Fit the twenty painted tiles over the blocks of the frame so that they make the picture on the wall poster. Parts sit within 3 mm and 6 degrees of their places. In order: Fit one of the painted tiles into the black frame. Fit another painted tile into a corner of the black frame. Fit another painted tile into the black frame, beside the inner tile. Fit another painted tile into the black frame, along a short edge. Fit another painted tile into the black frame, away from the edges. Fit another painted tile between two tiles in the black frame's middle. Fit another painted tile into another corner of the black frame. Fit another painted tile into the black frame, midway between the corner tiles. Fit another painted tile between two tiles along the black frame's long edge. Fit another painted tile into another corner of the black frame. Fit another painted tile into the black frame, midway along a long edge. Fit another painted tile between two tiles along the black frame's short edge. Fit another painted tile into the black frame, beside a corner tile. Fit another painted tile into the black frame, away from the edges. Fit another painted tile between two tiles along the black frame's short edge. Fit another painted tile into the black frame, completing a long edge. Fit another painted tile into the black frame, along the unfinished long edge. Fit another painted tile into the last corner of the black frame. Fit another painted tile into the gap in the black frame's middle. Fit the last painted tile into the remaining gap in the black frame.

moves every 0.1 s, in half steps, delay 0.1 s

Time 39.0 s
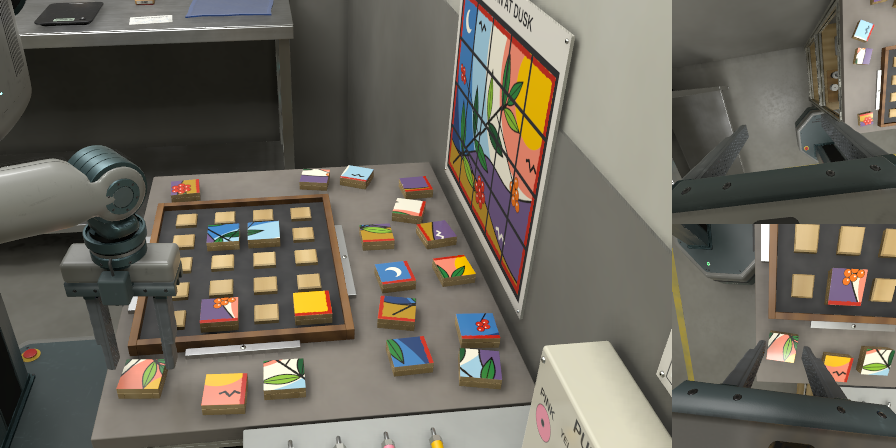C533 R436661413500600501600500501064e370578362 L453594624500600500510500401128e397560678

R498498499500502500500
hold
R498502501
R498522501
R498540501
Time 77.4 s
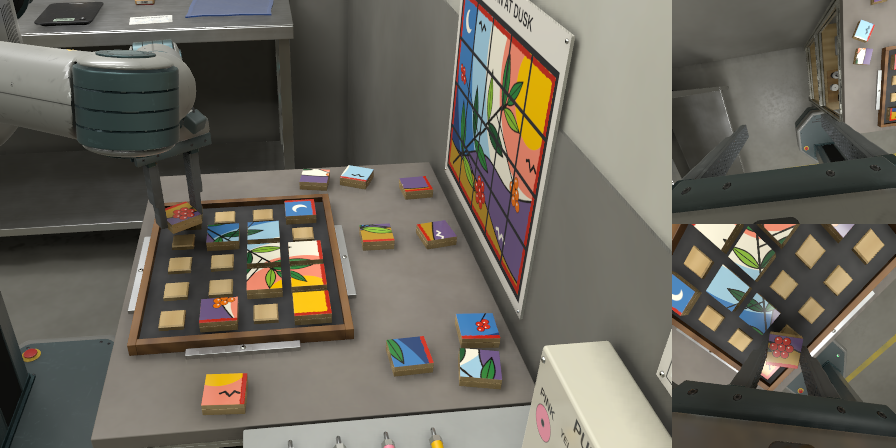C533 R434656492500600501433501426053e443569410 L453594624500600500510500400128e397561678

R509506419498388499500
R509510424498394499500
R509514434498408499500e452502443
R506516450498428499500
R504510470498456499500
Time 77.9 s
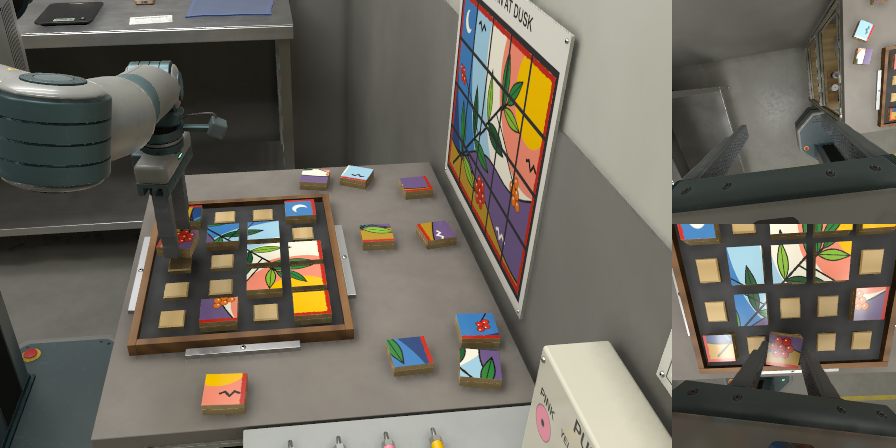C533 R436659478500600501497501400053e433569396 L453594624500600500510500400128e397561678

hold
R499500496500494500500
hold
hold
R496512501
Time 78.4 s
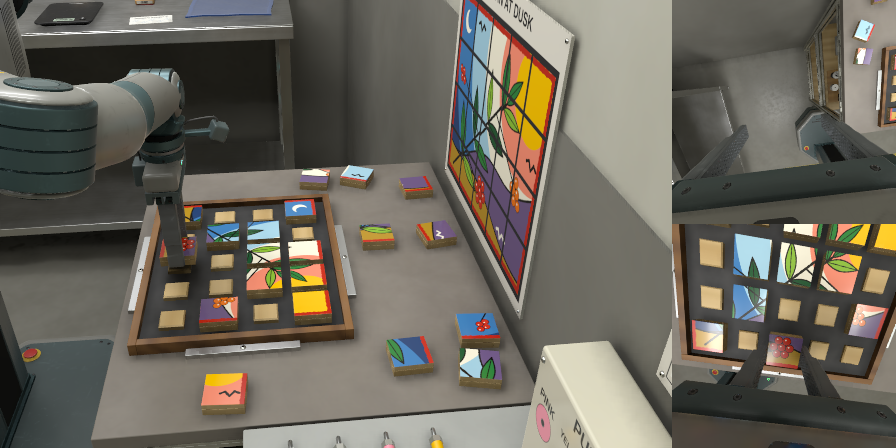C533 R437660475500600500511500401053e430569393 L453594624500600500510500400128e397561678

R494524500
R496530501
R498526499
R498518499
R498508499500500500514
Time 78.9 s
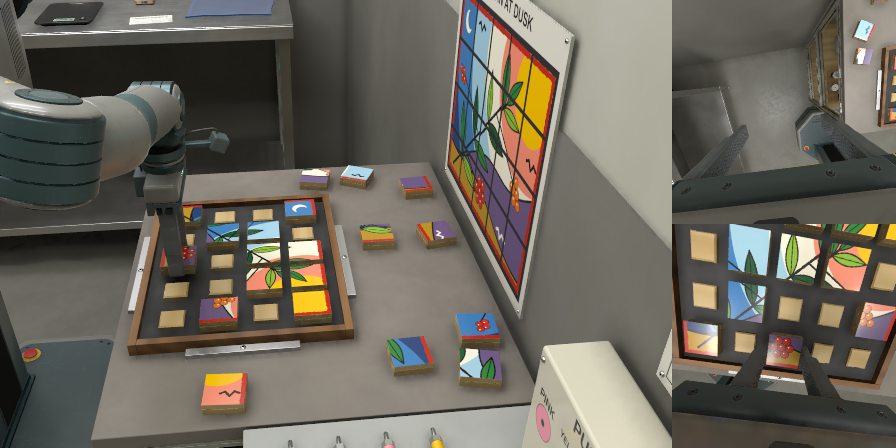C533 R436665475500600500510500401053e431573394 L453594624500600500510500400128e397561678

R498502499500500500504
hold
hold
R498494499
R498472499
R499448498501500498507
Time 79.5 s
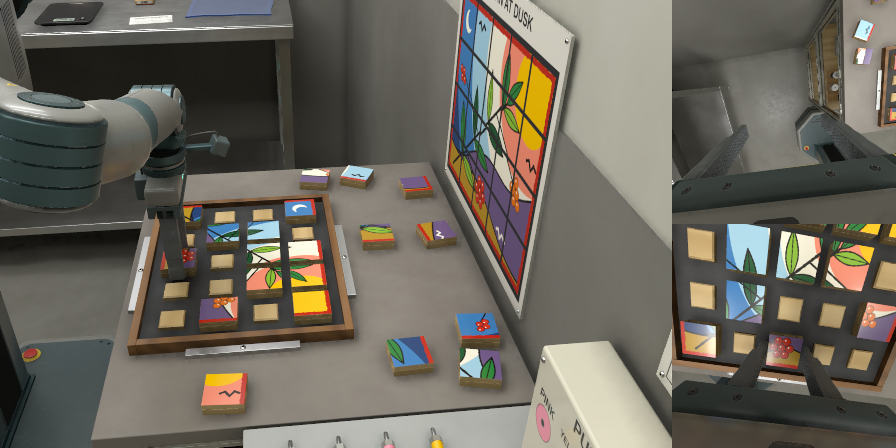C533 R436665475500600500510500401057e431573394 L453594624500600500510500400128e397561678

R506444479
R515458454e455474460
R531478420500502500500e428488438
R542490391499504502500e411500427
R547498372e399510423
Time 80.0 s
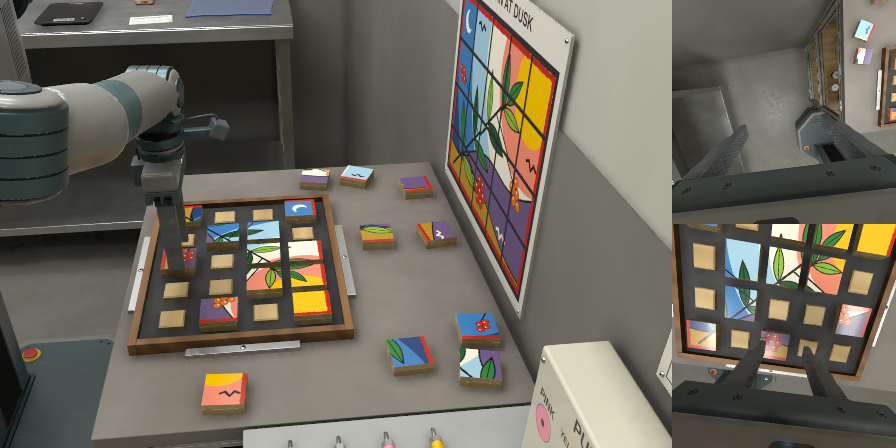C533 R439657469501600500510500401064e423568387 L453594624500600500510500400128e397562678

R551498367500504500500e399514431
R551500365498504499500e410514445
R553498367498504499500e420514454
R553498367498504499500e433512466
R551500367498504499500
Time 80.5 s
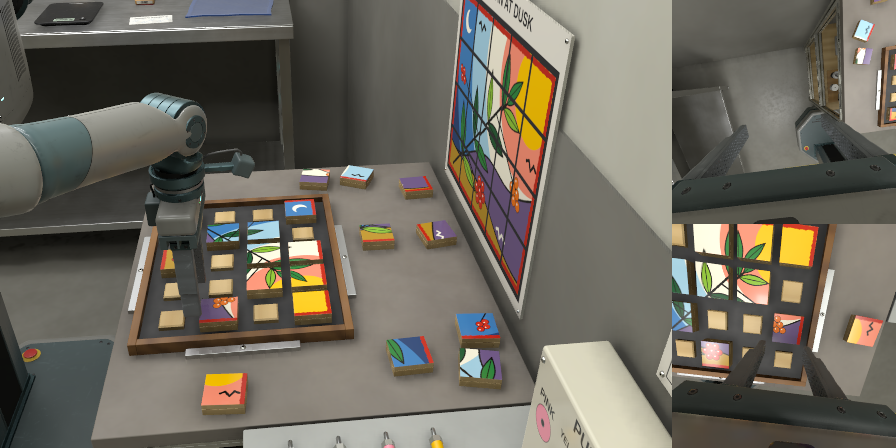C533 R451656437499600501507501400064e398571371 L453594624500600500510500400128e397561678

R550508369499504498500
R549516375499504498500
R541522395498504499500
R531524420
R520516454496502499500
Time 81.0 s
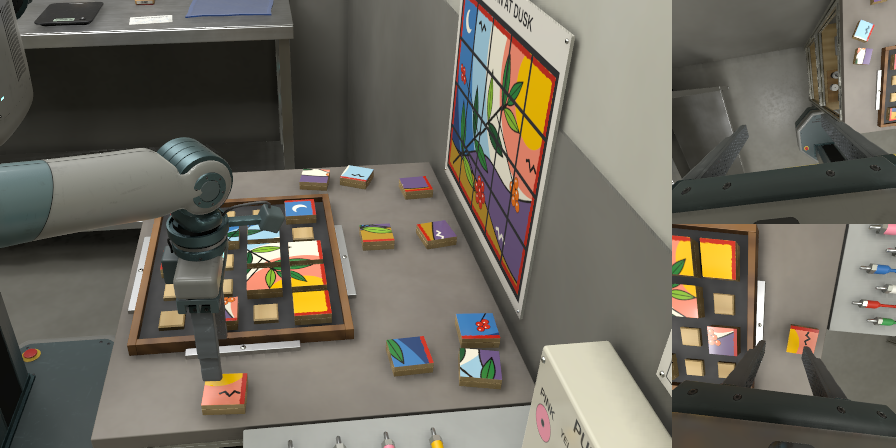C533 R462660410499600502504502400064e390575367 L453594624500600500510500400128e397562678

hold
hold
hold
R498498501
hold
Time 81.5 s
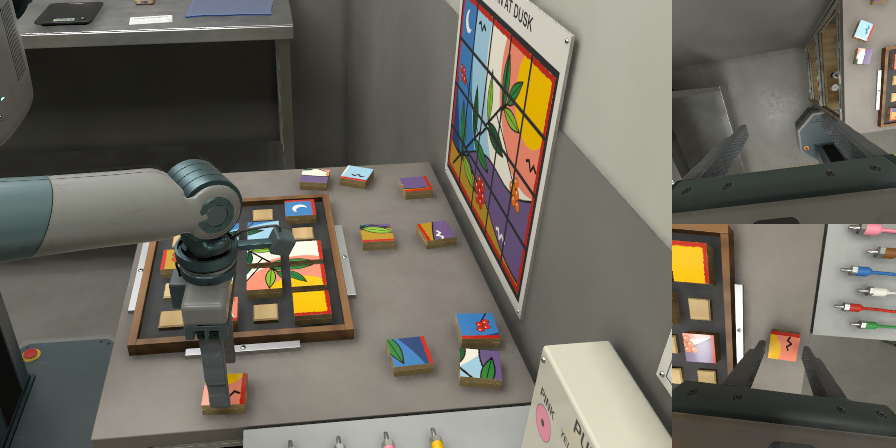C533 R464661406500600500503500400064e390575367 L453594624500600500510500400128e397561678

hold
R497498503
hold
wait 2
R499520502
R500540500
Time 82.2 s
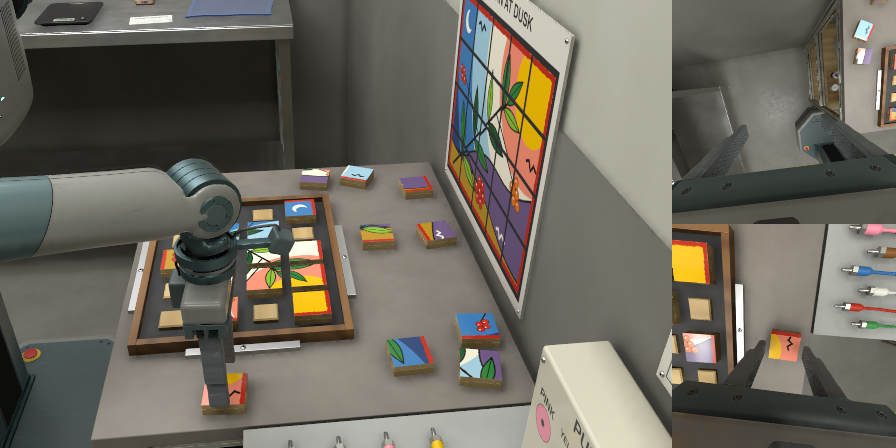C533 R464662407500600500503500400064e390575367 L453594624500600500510500400128e397561678

R500542500
R500524500501500498482
hold
hold
hold
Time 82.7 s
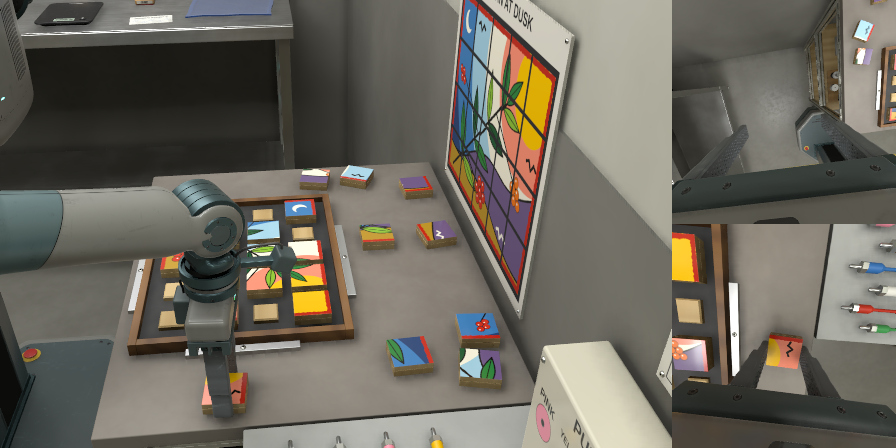C533 R464668407500600500504500400053e391576368 L453594624500600500510500400128e397561678

R498496501
R498474501500500500504
R499448504500504500500e499482502
R503442520500520500500
R507452540500544500500
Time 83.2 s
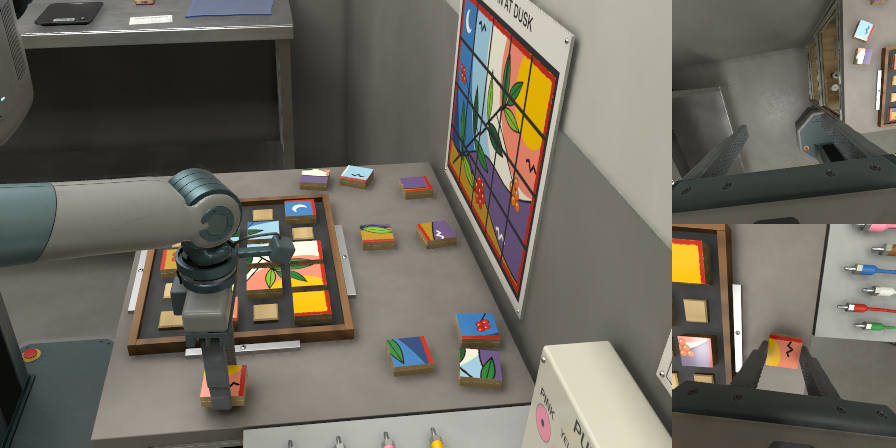C533 R464661407501600500500500400053e391574367 L453594624500600500510500400128e397561678

R514468567500572500500
R521476585500594500500
R524484596502606501500
R523490600502610501500e578478541
R523496600502610501500e580482546
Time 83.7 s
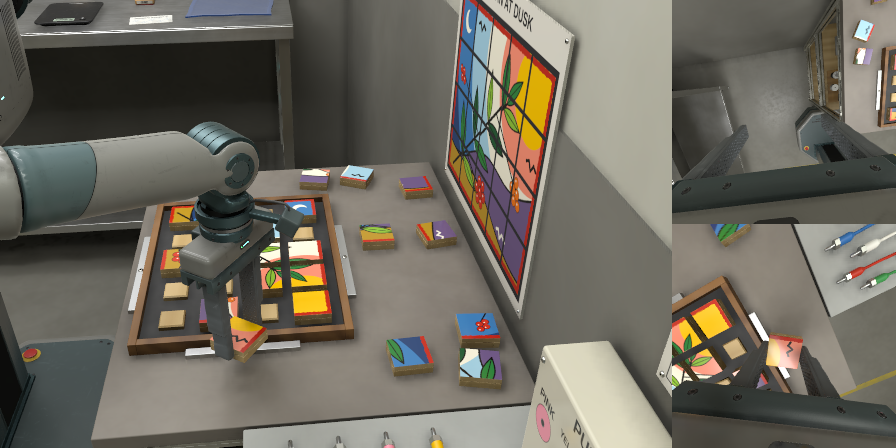C533 R469657425500600500437500422053e403571373 L453594624500600500510500400128e397561678

R523502600500612500500e583484551
R521510593500604500500e575494549
R517516580501588498500e563498543
R511516557502564499500
R506510531502536499500
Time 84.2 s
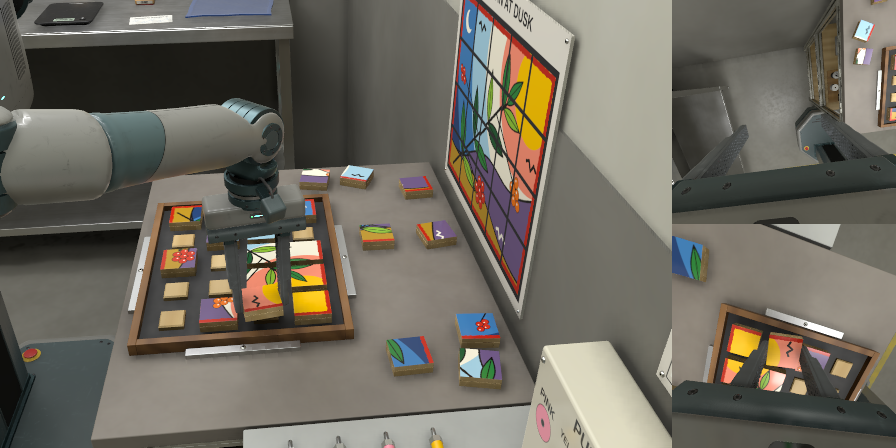C533 R473659444500600499401500483053e418569383 L453594624500600500510500400128e397561678

hold
hold
hold
hold
R498512499
R498524499
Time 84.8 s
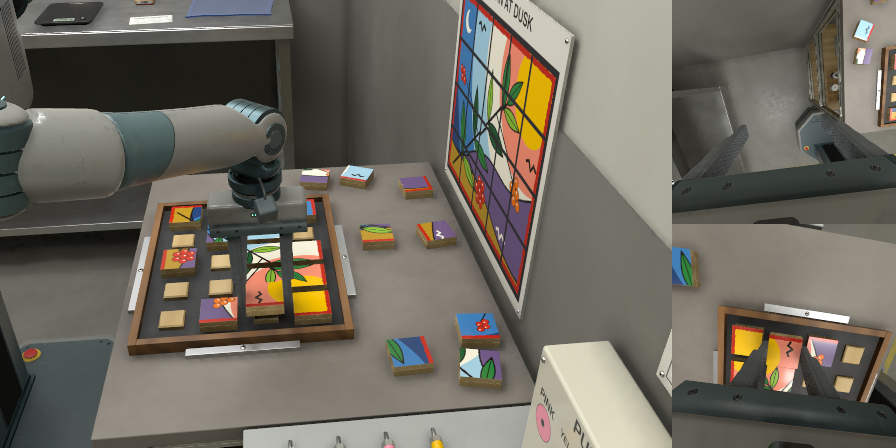C533 R474660445500600500401500489053e419569384 L453594624500600500510500400128e397561678

R498530499
R498524499
R498516499
R498508499500502500514
R498502499500502500504
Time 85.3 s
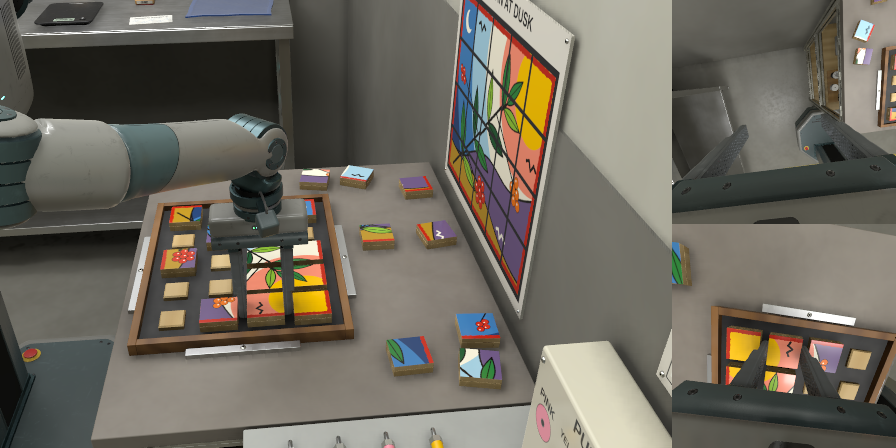C533 R474665445500600500401500489053e420572384 L453594624500600500510500400128e397561678

hold
hold
R498494499
R498470501
R502446499498500499507
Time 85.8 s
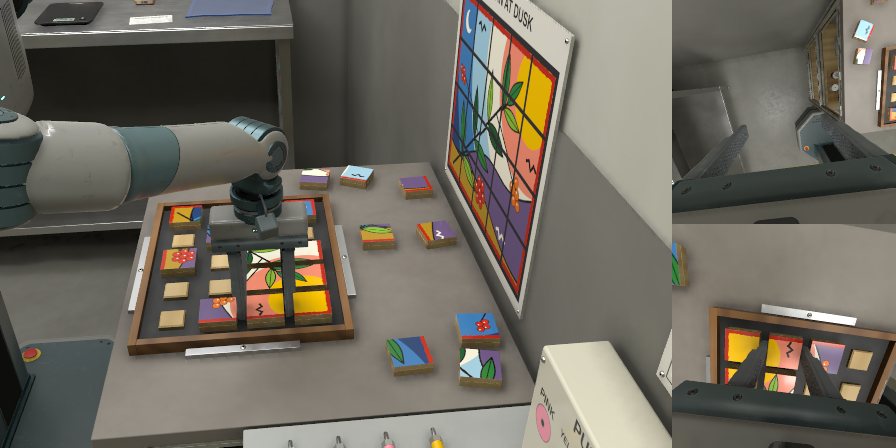C533 R474665445500600500400500490057e419571384 L453594624500600500510500400128e397561678

R521444492
R550458479500498500500e516482515
R588478463e532486528
R621490449500496500500
R640496440
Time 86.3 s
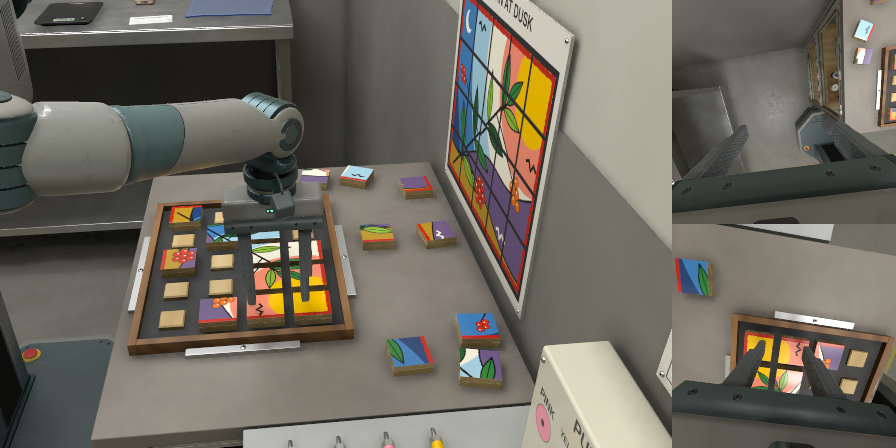C533 R484657441500600500401500489064e423568387 L452594624500600500510500401128e397562678

R644498440499496498500
R640506438
R636512441499496498500
R614522450
R590526463
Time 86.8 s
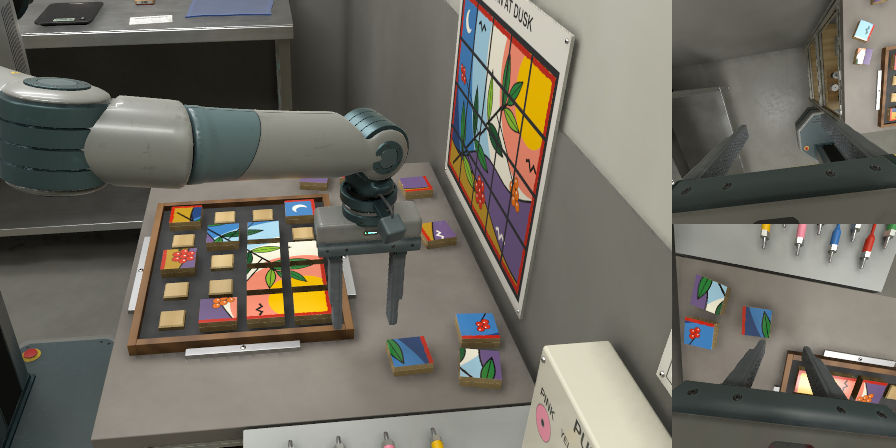C533 R515658428499600501401499486064e438573402 L453594624500600500510500400128e397562678

R552520478
hold
hold
hold
hold
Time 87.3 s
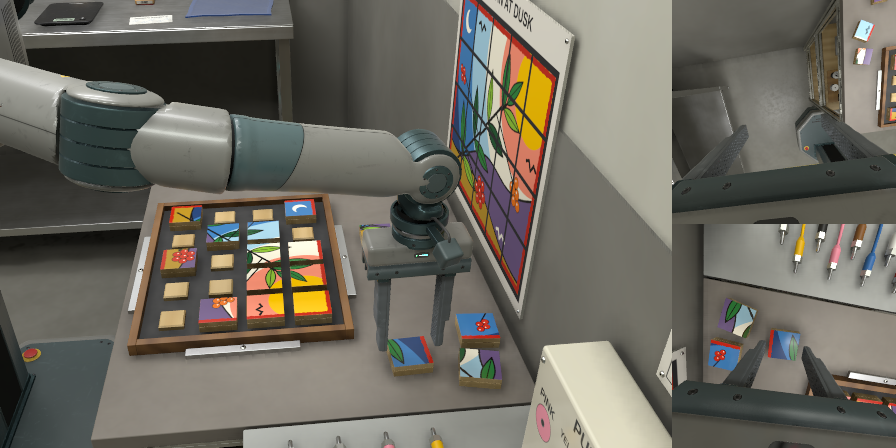C533 R524661424500600500401500486064e442576408 L453594624500600500510500400128e397561678

R501524498
R501544496
R501544498
R498524499500498500482
R498506499
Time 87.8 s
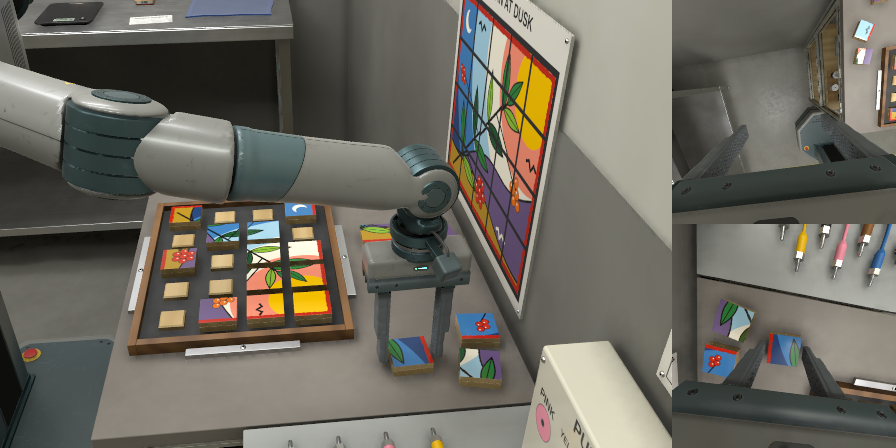C533 R525668423500600500401500486062e443579409 L453594624500600500510500400128e397562678

hold
hold
R498496501
R498472501500500500504
R494448505e499470498 Le505502497
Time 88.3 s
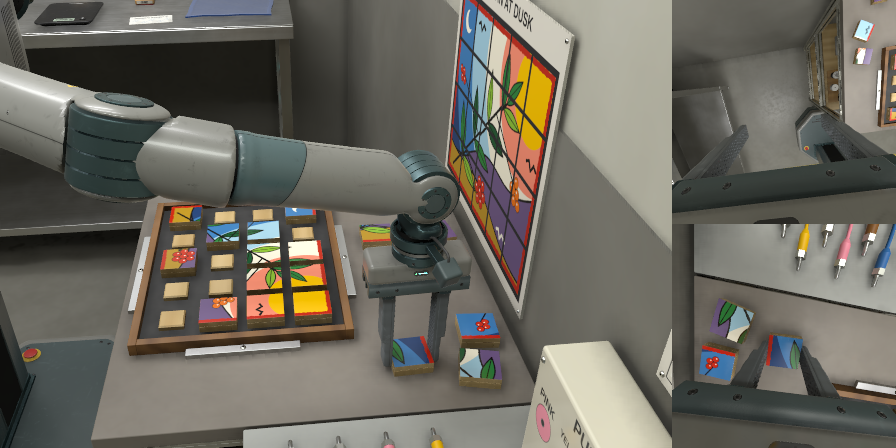C533 R525667423500600500401500485053e443579409 L453594624500600500510500400128e397562678

R480438519501492498500e490460485
R461448543500480500500
R433464572500462500500
R413476602501448502500
R397486618502440501500
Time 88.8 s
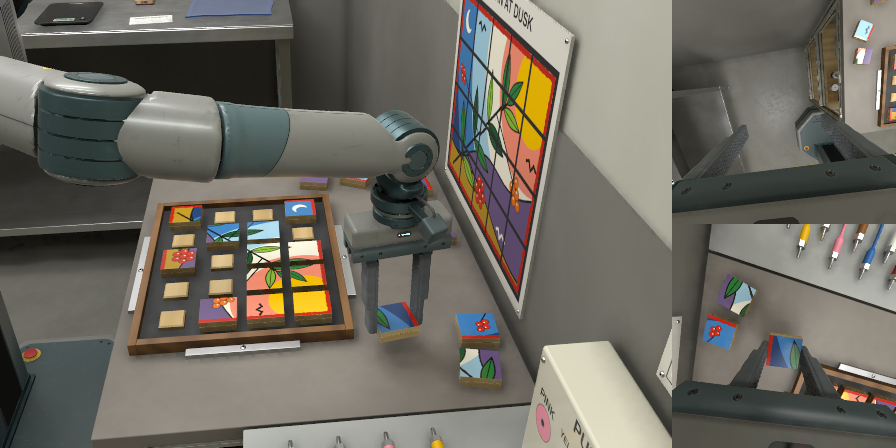C533 R515657434501600499406501467053e438571402 L453594624500600500510500400128e397561678

R391492627501438502500
R386498628501436502500e498486499
R386498628501436502500
R389498626501436502500
R389498626501436502500
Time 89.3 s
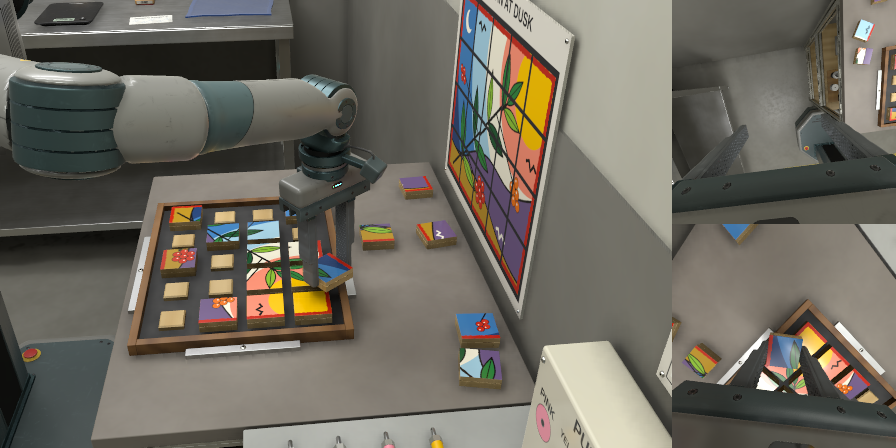C533 R494657459501600500428500430053e436568400 L453594624500600500510500400128e397562678

R388498628501436502500e532492542
R388500628501436502500e538490555
R388498628501436502500
R391500627501436502500
R391500627502436501500
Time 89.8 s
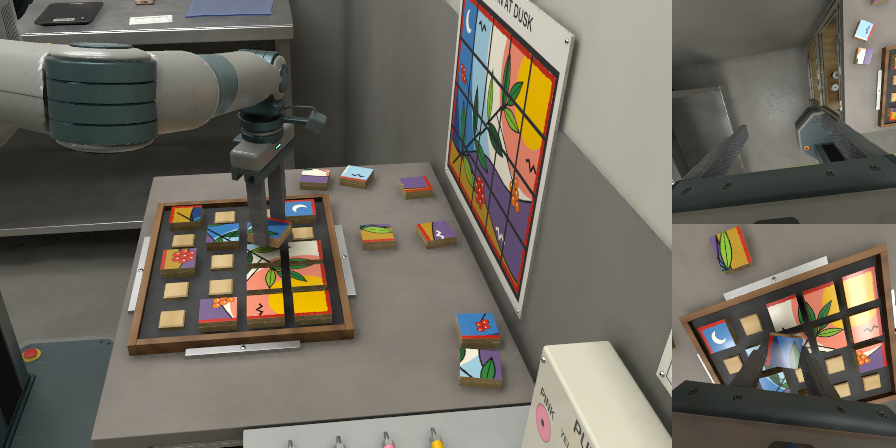C533 R468656490501600500474500403053e444565412 L453594624500600500510500400128e397562678

R392502623502440501500
R408512603500448500500e547506590
R430520576499462502500e537510581
R460518545501478502500
hold
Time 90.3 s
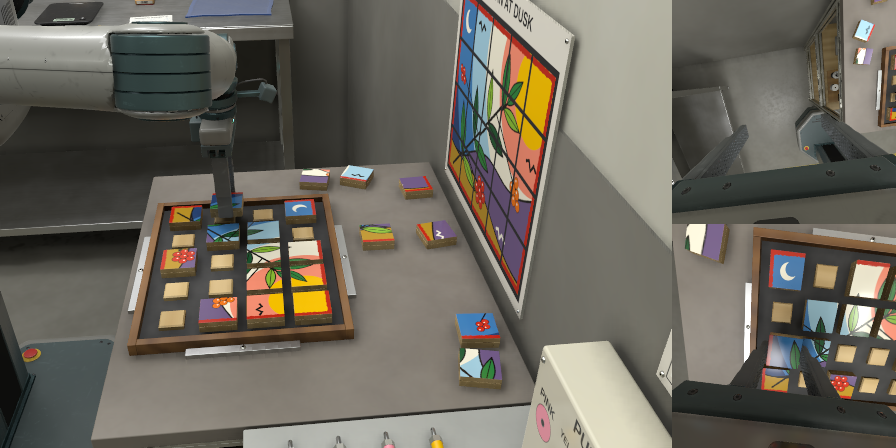C533 R451659510500600499508499400053e452566428 L453594624500600500510500400128e397562678

R493502502
hold
hold
hold
hold
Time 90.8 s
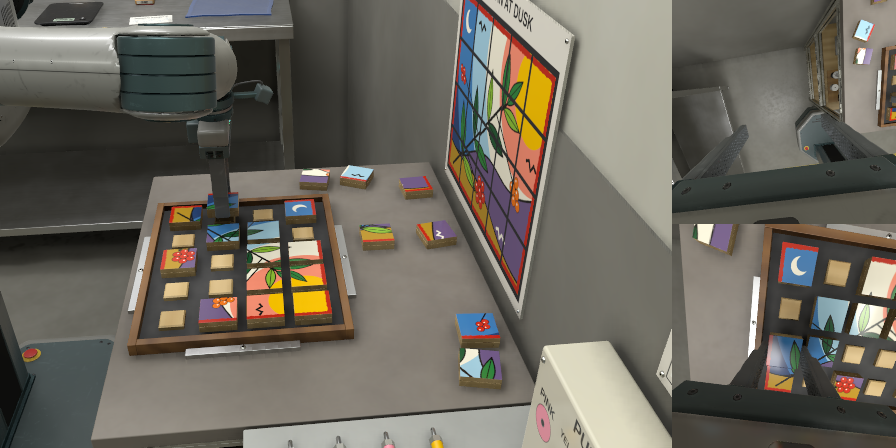C533 R450660511500600500510500401053e453567430 L453594624500600500510500400128e397562678

hold
R499498496
hold
hold
hold
hold
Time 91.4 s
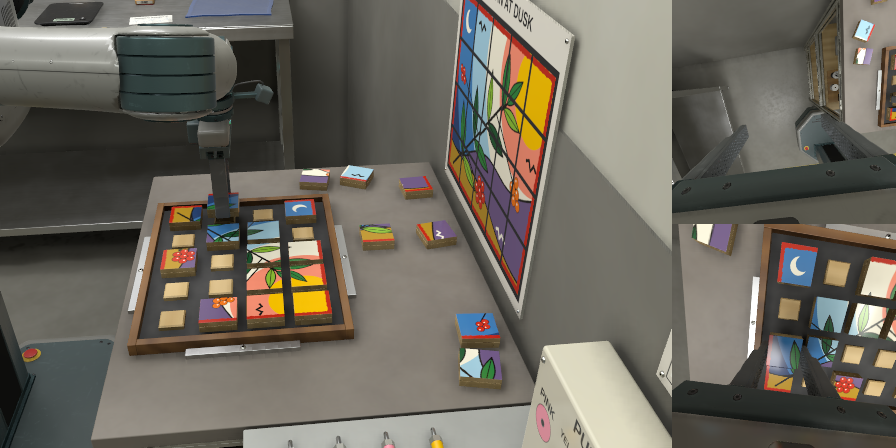C533 R450660511500600500510500400053e453567429 L453594624500600500510500400128e397562678

R498512499
R498524499500498500500
R499532498
R499526498
R499516498501500498500
R498508499501500498514
